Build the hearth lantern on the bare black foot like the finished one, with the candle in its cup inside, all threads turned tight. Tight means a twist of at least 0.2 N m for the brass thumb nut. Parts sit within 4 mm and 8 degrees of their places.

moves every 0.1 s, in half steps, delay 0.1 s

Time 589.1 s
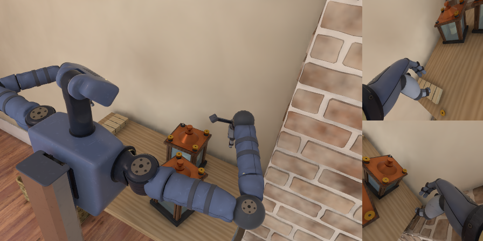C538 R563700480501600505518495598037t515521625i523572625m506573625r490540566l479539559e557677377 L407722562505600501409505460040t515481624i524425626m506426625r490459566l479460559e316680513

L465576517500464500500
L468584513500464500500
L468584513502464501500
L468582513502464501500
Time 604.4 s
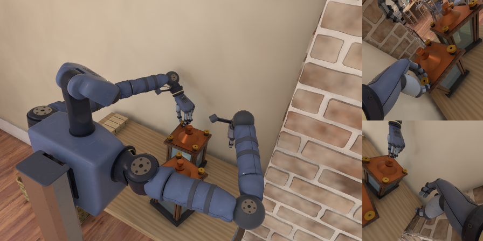C538 R563700479501600505518495598037t515521625i523572625m506573625r490540566l479539559e557677377 L517731547507600496433507574019t518472625i524438626m507439625r490457556l479462554e430688535

L500502500500448500500t500502500i500497500m500497500l500499500
L498502499500432500500t500503500i500496500m500496500e418494544
L498502499498426499500t500505500i500492500m500492500r500501501
L500500497498424499500t499505499m500493500r500500503l500500503
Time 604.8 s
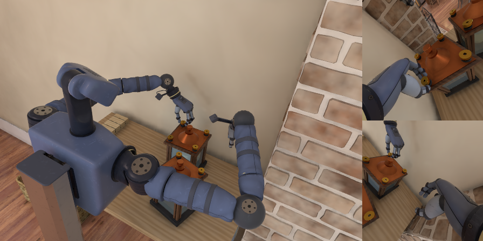C538 R563700480501600505518495598037t515521625i523572625m506573625r490540566l479539559e557677377 L517732548507600499410507542026t517476625i524434626m507436625r490457556l478461553e418688542

L501498496498426499500t498501499i499496499r500501504e461454516
L501498496498430499500r500502507l501500503
L500500497498432499500l501499503e492480504
Re498502499 L498502499498428499500r500501504l501500502e507512498
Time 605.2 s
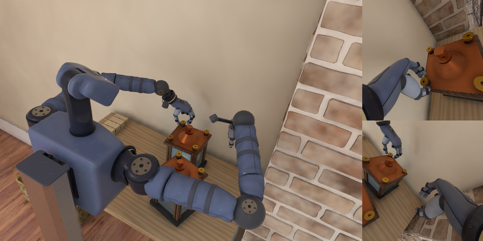C538 R563700479501600505518495598037t515521625i523572625m506573625r490540566l479539559e557677377 L517732547507600503402507483033t516478624i523429625m507430625r490460563l479461557e410680545

L502500501498422499500r500500502l500500502
L503498500498414499500r500500502
L503498500497402500500
L503500500499394502500
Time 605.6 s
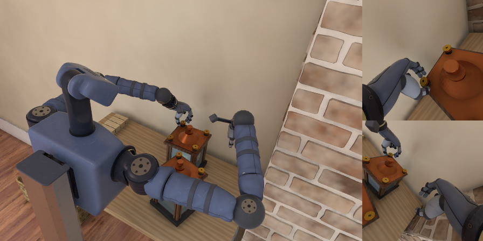C538 R563700480501600505518495598037t515521625i523572625m506573625r490540566l479539559e557677377 L517732547505600505431507428033t516478624i523429625m507430625r490460566l478461559e417680542

L503500500499390502500e594496447
L501500498499396502500
L498498499499414502500
L497500498498438503500
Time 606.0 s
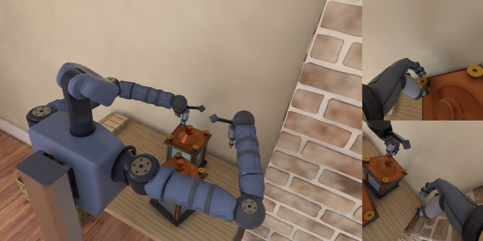C538 R563700480501600505518495598037t515521625i523572625m506573625r490540566l479539559e557677377 L517732547501600506498506400033t516478624i523429625m507430625r490460566l478461559e436681532

L498500499498468503500
hold
hold
L497500500t499499500i500501500m500502500
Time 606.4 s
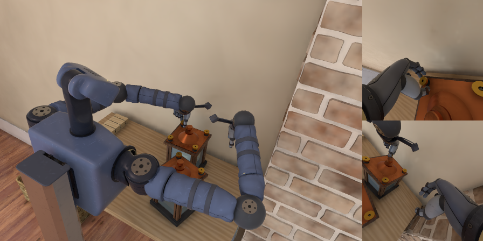C538 R563700480501600505518495598037t515521625i523572625m506573625r490540566l479539559e557677377 L517732547499600505512505401033t516478624i523429625m507430625r490460566l478461559e440682528

L497500500500502500500t499496500i500509500m500504500
L500500500m500504500
L500500500500506500500i500504500m500504500
L500500500500528500500t500497500i500499500m500504500
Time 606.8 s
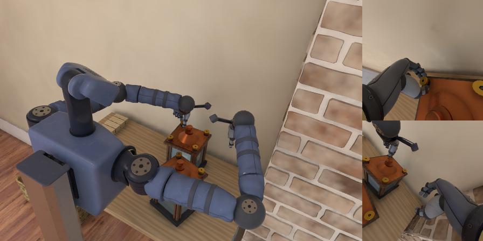C538 R563700480501600505518495598037t515521625i523572625m506573625r490540566l479539559e557677377 L517732547499600505510505401024t515474624i523436625m507434625r490460566l478461559e439682529

L497500500500552500500t500497500m500504500e453490540
L497500500500578500500t500497500m500499500
L497500500498598499500t500501500m500501500e410496558
L497500500498608499500t501485496i499508498m499508497r500500499l501500499
